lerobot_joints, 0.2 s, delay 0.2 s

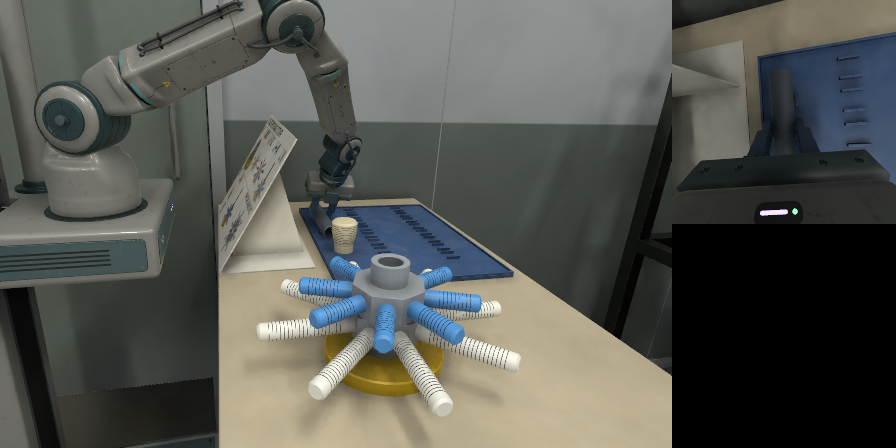R joints 18 59 44 104 -20 29 -59, 524 227 31, -10 44 -89, 99 -2 -12, 32. Torso joints 608. Base. Camera 271 -851 391, 25 91 -33, 97 -25 4
{"j1.pos": 17.6, "j2.pos": 59.0, "j3.pos": 44.2, "j4.pos": 104.4, "j5.pos": -20.3, "j6.pos": 28.8, "j7.pos": -59.4, "grip.pos": 29, "t1.pos": 608.1, "forward.pos": 0.0, "left.pos": 0.0, "turn_left.pos": 0.0}

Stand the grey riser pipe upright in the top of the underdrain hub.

{"j1.pos": 15.5, "j2.pos": 47.1, "j3.pos": 42.7, "j4.pos": 105.8, "j5.pos": -20.7, "j6.pos": 38.0, "j7.pos": -50.3, "grip.pos": 0, "t1.pos": 608.5, "forward.pos": 0.0, "left.pos": 0.0, "turn_left.pos": 0.0}
